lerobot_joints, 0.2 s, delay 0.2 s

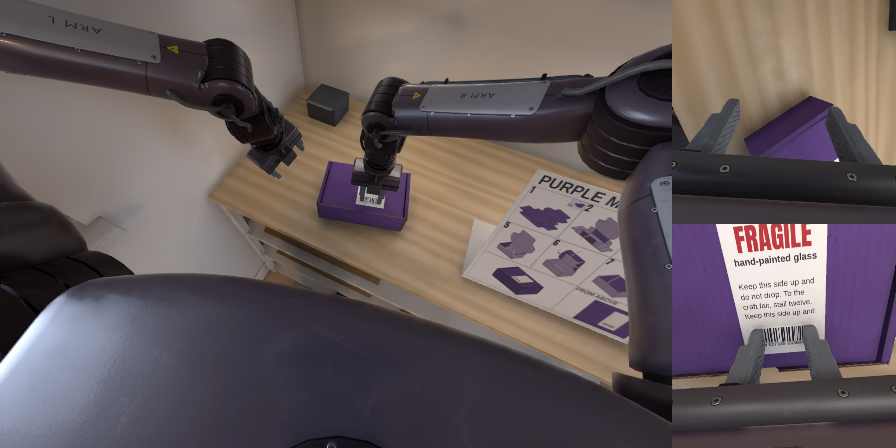R joints 101 1 -119 79 -64 16 -15, 495 22 87, 0 0 -100, 6 -100 0, 36. L joints 131 51 -141 123 -53 -12 38, 493 243 171, 42 2 -91, 82 -45 37, 80. Torso joints 738. Base. Camera 116 18 630, 45 12 -88, 26 -97 0
{"right_j1.pos": 100.7, "right_j2.pos": 1.2, "right_j3.pos": -118.9, "right_j4.pos": 78.6, "right_j5.pos": -63.6, "right_j6.pos": 15.6, "right_j7.pos": -15.2, "right_grip.pos": 33, "left_j1.pos": 131.0, "left_j2.pos": 50.8, "left_j3.pos": -141.0, "left_j4.pos": 123.1, "left_j5.pos": -53.0, "left_j6.pos": -11.5, "left_j7.pos": 37.6, "left_grip.pos": 73, "t1.pos": 738.4, "forward.pos": 0.0, "left.pos": 0.0, "turn_left.pos": 0.0}

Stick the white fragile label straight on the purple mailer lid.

{"right_j1.pos": 102.5, "right_j2.pos": 1.7, "right_j3.pos": -117.6, "right_j4.pos": 79.7, "right_j5.pos": -65.1, "right_j6.pos": 16.8, "right_j7.pos": -15.0, "right_grip.pos": 33, "left_j1.pos": 130.9, "left_j2.pos": 50.7, "left_j3.pos": -140.9, "left_j4.pos": 123.1, "left_j5.pos": -53.0, "left_j6.pos": -11.6, "left_j7.pos": 37.7, "left_grip.pos": 73, "t1.pos": 738.2, "forward.pos": 0.1, "left.pos": -0.2, "turn_left.pos": 0.0}
